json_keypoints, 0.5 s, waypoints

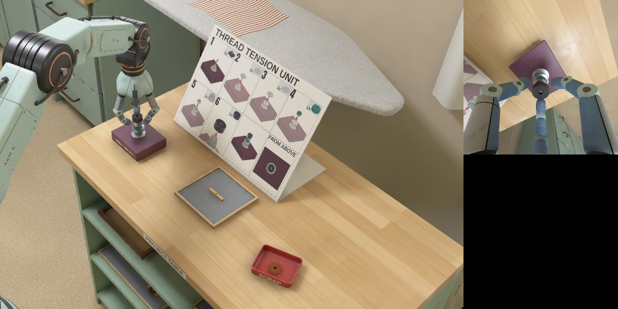R 582 150 97, 0 0 -100, -27 96 0, 41, tips 0 -28 146, 25 14 146, -24 14 146. Camera -287 -783 1136, 60 42 -68, 61 -79 5
{"arm": {"points": [581.4, 149.8, 217.5, 590.2, 120.5, 97.5, 573.6, 178.8, 97.4], "thumb": [0.0, -28.2, 146.2], "index": [24.8, 14.0, 146.3], "middle": [-24.3, 14.3, 146.4]}}

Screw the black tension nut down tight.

{"arm": {"points": [580.5, 150.3, 217.5, 607.8, 144.8, 97.9, 556.5, 154.8, 97.2], "thumb": [0.0, -24.2, 146.2], "index": [20.8, 12.0, 146.3], "middle": [-20.3, 12.3, 146.4]}}
